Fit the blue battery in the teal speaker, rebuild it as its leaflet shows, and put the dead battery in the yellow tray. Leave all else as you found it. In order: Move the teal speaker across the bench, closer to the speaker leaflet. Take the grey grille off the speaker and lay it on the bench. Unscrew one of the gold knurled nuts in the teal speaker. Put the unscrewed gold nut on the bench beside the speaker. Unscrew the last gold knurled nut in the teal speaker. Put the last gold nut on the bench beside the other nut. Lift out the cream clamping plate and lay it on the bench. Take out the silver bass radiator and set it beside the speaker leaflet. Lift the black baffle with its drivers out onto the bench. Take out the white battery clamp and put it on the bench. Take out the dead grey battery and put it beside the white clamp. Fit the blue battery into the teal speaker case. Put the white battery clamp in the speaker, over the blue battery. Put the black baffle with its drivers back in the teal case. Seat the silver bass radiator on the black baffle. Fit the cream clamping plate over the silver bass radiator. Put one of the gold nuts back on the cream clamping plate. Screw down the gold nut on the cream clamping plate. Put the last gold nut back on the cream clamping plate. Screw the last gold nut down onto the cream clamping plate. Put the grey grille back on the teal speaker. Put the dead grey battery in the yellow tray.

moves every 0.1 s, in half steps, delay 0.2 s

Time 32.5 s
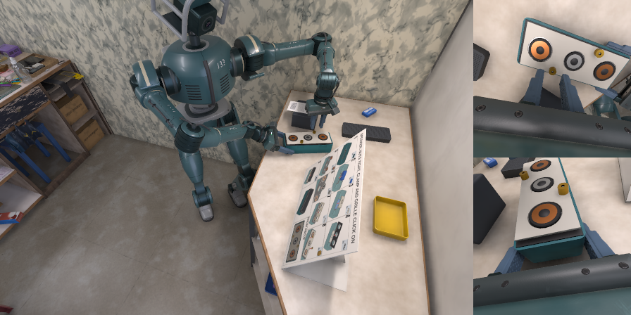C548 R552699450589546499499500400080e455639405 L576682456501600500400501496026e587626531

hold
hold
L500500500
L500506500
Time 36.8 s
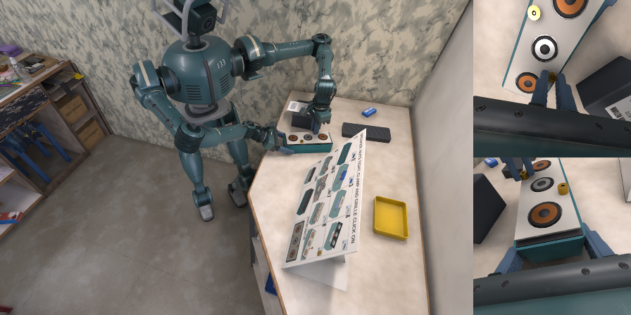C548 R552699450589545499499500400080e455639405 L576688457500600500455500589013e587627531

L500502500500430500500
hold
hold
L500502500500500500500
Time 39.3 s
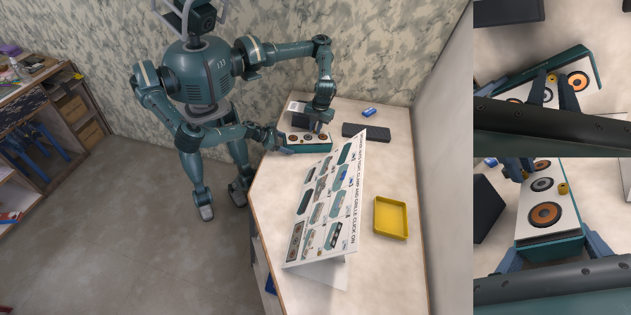C548 R552699450589546499499500400080e455639405 L576688456500600500560500420020e587628531

L500500500497618500500
L501498501499618499500
L501500501500618500500
L501500499500618500500
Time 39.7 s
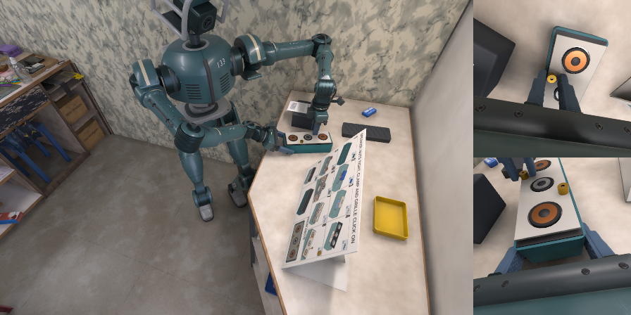C548 R552699450589546499499500400080e455639405 L576688457500600500465500406020e587627531

L500500500500618500500
L500500500500618500500
L500500500500610500500
L500500500497568500500
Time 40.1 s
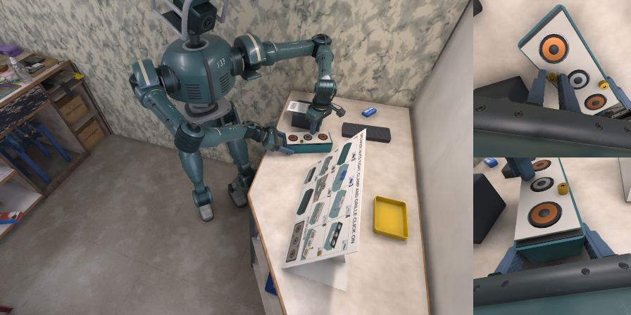C548 R552699450589546499499500400080e455639405 L576688457500600500405500469020e587628531

L500500500499524501500
L500500500500504500500
hold
L500500500500492500489
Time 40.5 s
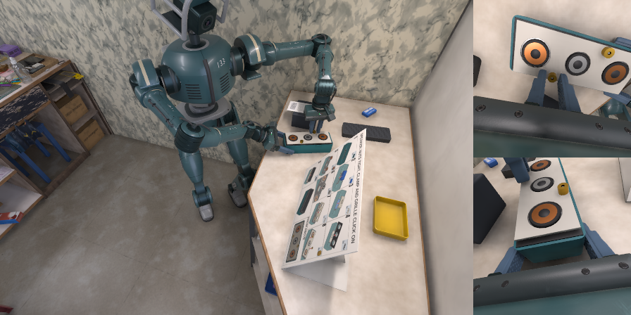C548 R552699450589546499499500400080e455639405 L576688457499600500400499499020e587628531

L500500500500450500500
L500502500500404500500
L500500500500386500500
L500500500501382501500
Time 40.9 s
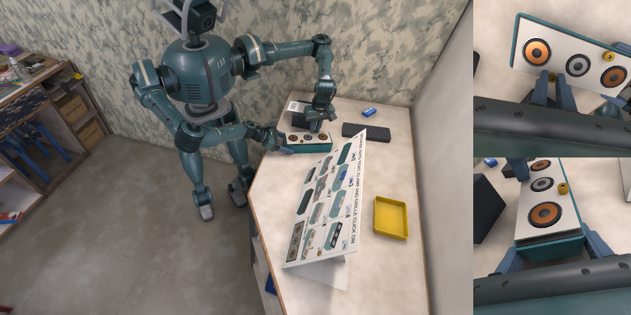C548 R552699450589546499499500400080e455639405 L576688457500600500407500463013e587628531

L500500500501382501496
L500500500500382500500
L500500500501382499500
L500500500501382501500
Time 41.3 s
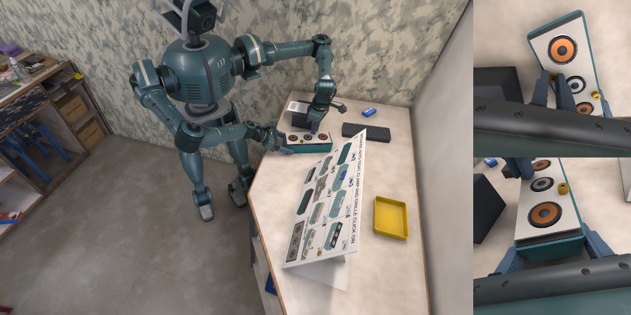C548 R552699450589546499499500400080e455639405 L576688456500600500460500408012e587628531

L500500500501382501500
L500500500501382501500
L500500500500382500500
L500500500500380500500
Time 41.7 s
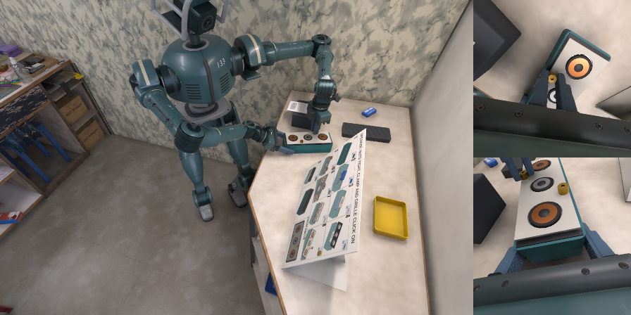C548 R552699450589546499499500400080e455639405 L576688456500600500556500417012e587628531

L500500500501380501500
L500500500501382501500
L500500500501382501500
L500500500501382501500
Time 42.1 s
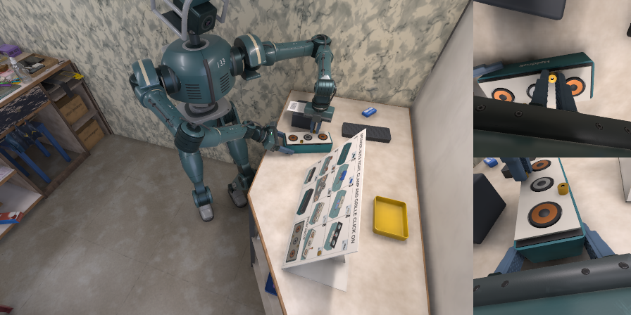C548 R552699450589546499499500400080e455639405 L576688456500600500600500492012e587628531

L500500500500382500500
L500500500500382500500
L500500500500382500500
L500500500501382501500
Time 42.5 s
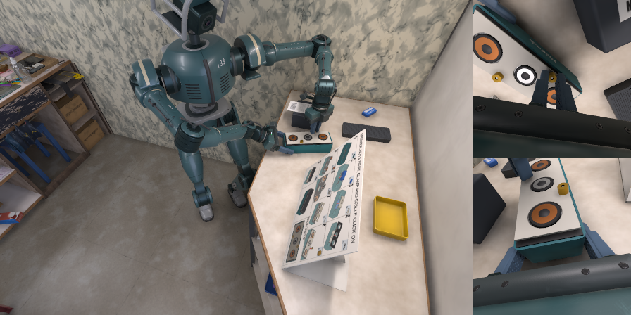C548 R552699450589546499499500400080e455639405 L576688456500600500576500565012e587629531

L500500500501382501500e501494499
L500500500500382500500
L500502500500382500500
L500502500500382500500
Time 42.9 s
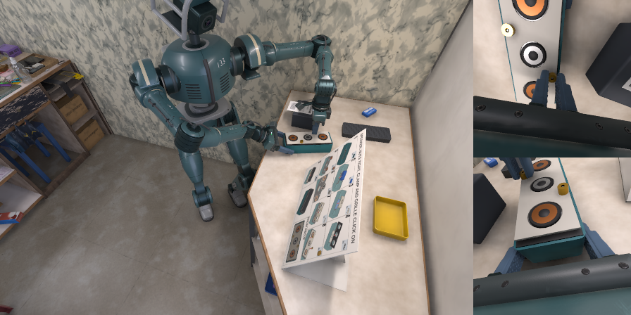C548 R552699450589546499499500400080e455639405 L576688457500600500486500599012e587628531

L500500500500382500500
L500500500500390500500
L500500500500430500500
hold
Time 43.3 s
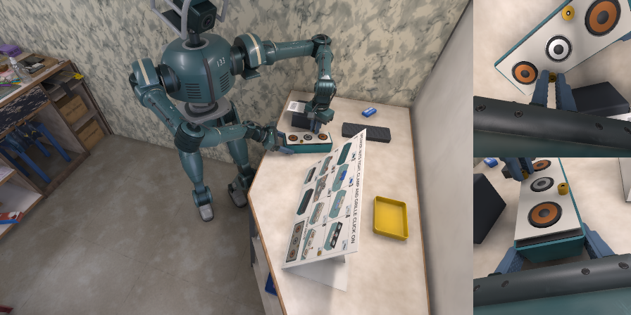C548 R552699450589546499499500400080e455639405 L576688457500600500421500561012e587628531

hold
hold
L500500500500550500510
L500500500500600500507
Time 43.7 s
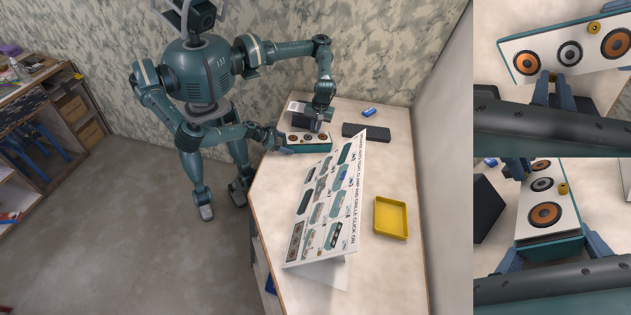C548 R552699450589546499499500400080e455639405 L576688457500600500410500544012e587628531

L500500500500616500500
L501500499500616500500
L501502499500618500500
L500502500500618500500
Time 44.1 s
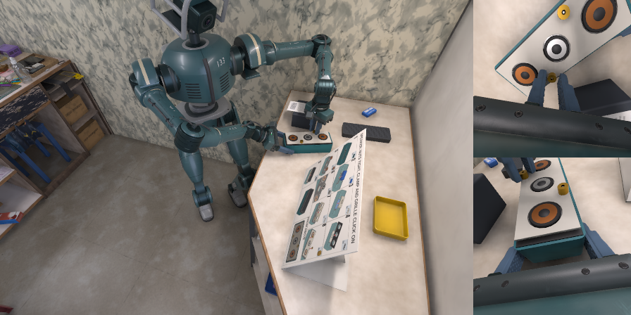C548 R552699450589546499499500400080e455639405 L576688456500600500470500595019e587628531

L500500500500618500500
L500500500500618500500
L500500500500618500500
L500500500500618500500
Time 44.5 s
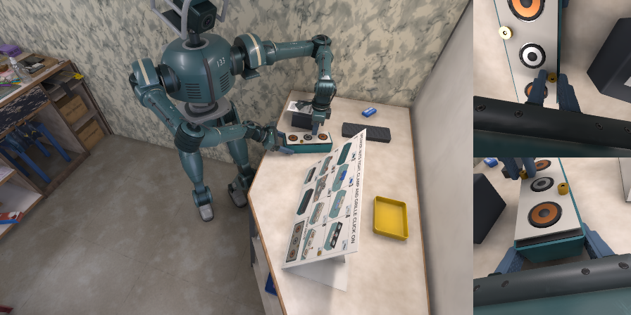C548 R552699450589546499499500400080e455639405 L576688456500600500546500589019e587629531

L500500500500618500500
L501500501500618500500
L501500501500618500500
L500500500500618500500
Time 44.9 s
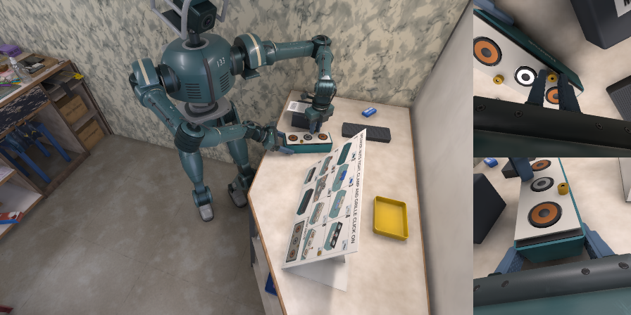C548 R552699450589546499499500400080e455639405 L576688456500600500598500520019e587629531

L500500500499620501500
L500500500499618501500
L500500500499618499500
L500502500499618499500
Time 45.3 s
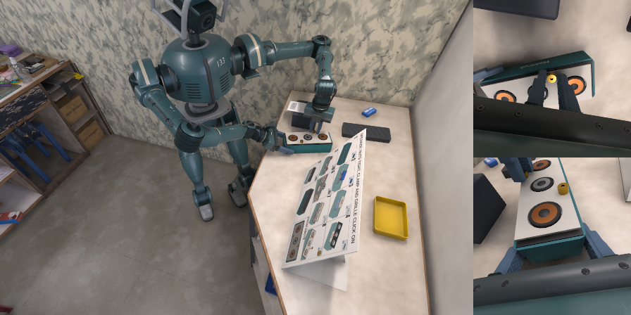C548 R552699450589546499499500400080e455639405 L576688457499600500576501436019e587629531

L500500500500618500500
L500500500500618500500
L500500500499618499500
L500500500497618500500e501492501
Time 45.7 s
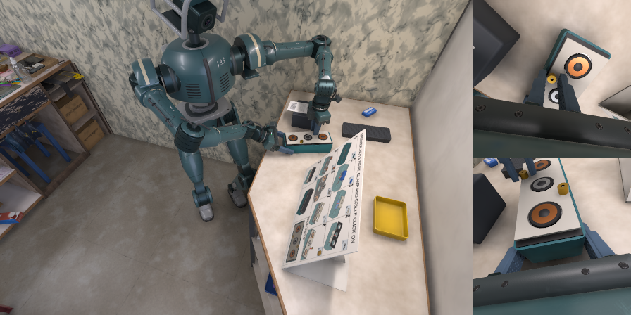C548 R552699450589546499499500400080e455639405 L576688457500600500498500400019e587629531

L500500500500618500500
L501500499500618500500
L500502500500618500500
L500500500500610500500
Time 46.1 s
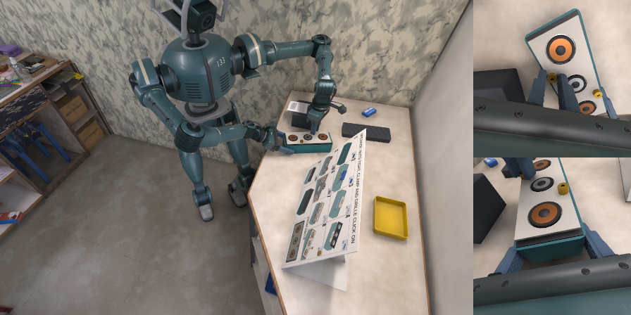C548 R552699450589546499499500400080e455639405 L576688456500600500421500439019e587628531

L500500500500570500500
hold
hold
hold
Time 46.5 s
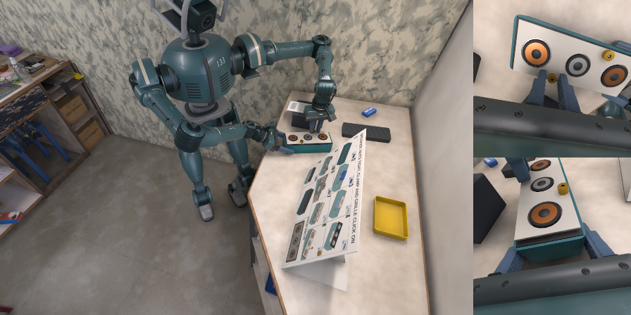C548 R552699450589546499499500400080e455639405 L576688456500600500400500499019e587629531

L500500500500450500490
L500500500500400500500
L500500500500384500500
L500500500500384500500
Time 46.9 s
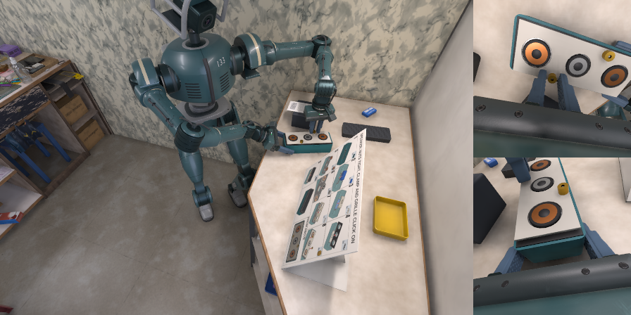C548 R552699450589546499499500400080e455639405 L576688456500600500404500473015e587629531

L500500500500382500500
L500500500500380500496
L500500500500382500500
L500500500501382501500
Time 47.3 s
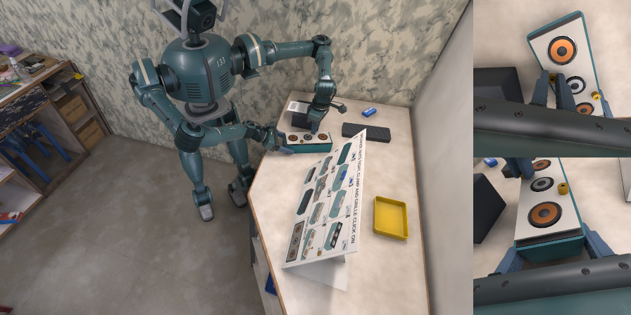C548 R552699450589546499499500400080e455639405 L576688457500600500460500408012e587629531

L500500500501382501500
L500500500500382500500
L500500500500382500500
L499500499500382500500
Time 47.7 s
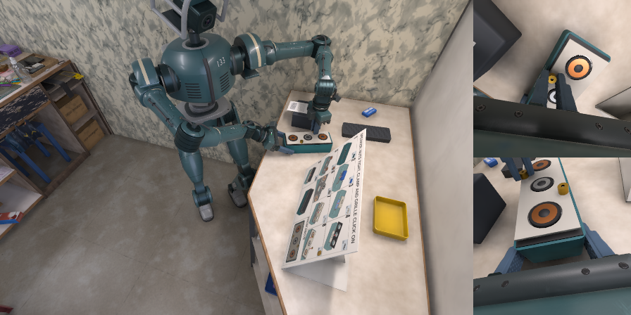C548 R552699450589546499499500400080e455639405 L576688457500600500556500417012e587629531

L499500499501382501500
L501500499501382501500e503496497
L501500499500382500500
L501500499500382500500
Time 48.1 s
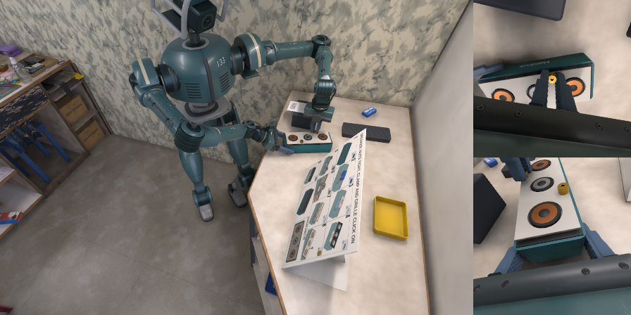C548 R552699450589546499499500400080e455639405 L576688457500600500598500481012e587629531

L500500500500382500500
L500500500500382500500
L501500499500382500500
L501500499500382500500
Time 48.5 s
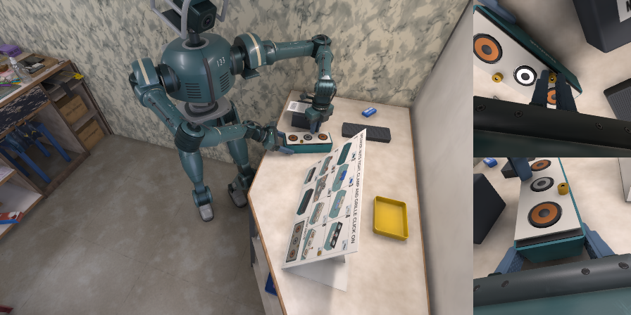C548 R552699450589546498498500400080e455639405 L576688457500600500569500572012e587628531

L501500499500382500500
L501500501500380500500
L501500501500380500500
L501500501501382501500
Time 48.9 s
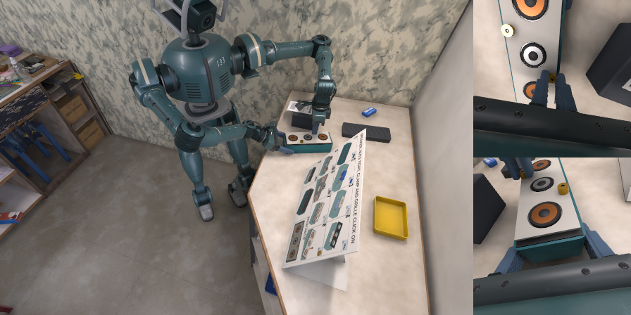C548 R552699450589546498498500400080e455639405 L576688456500600500498500600012e587629531

L501500499501382501500
L500500500501390499500
L500500500501432499500
L501500501500476500500
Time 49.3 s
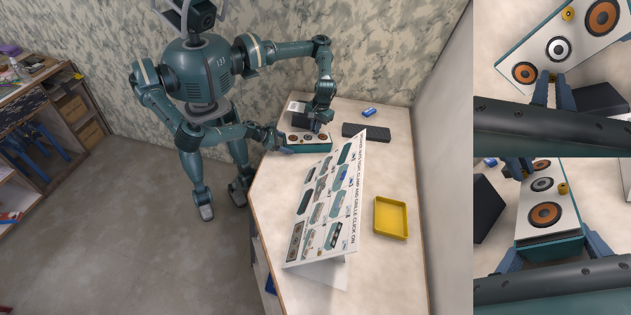C548 R552699450589546499499500400080e455639405 L576688456499600500421500561012e587629531

hold
hold
L500500500500550500510
L500500500500600500507
